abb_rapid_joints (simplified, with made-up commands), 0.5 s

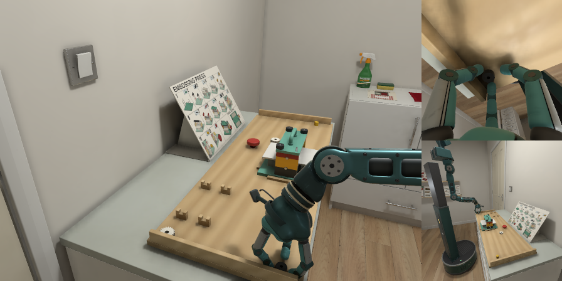R joints 28 -8 90 22 -48 144, 363 -117 31, 0 0 -100, -100 4 0, 36, tips 0 -27 153, 23 13 153, -23 13 153. Torso joints 841. Base. Camera 579 319 528, -14 -90 -42, -99 15 -1
MoveAbsJ [28.4,-7.9,90.1,22.5,-47.6,144.1], v10, fine, tool0;
g_MoveTo 36.2;
Set_thumb [0.0,-26.6,152.5];
Set_index [22.7,13.1,152.5];
Set_middle [-22.8,13.1,152.8];
Set_torso [840.5];
Set_base [0.0,0.0,0.0];

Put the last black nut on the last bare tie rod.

g_MoveTo 18.2;
Set_thumb [0.0,-18.3,152.6];
Set_index [15.3,8.7,152.6];
Set_middle [-15.0,8.6,152.9];
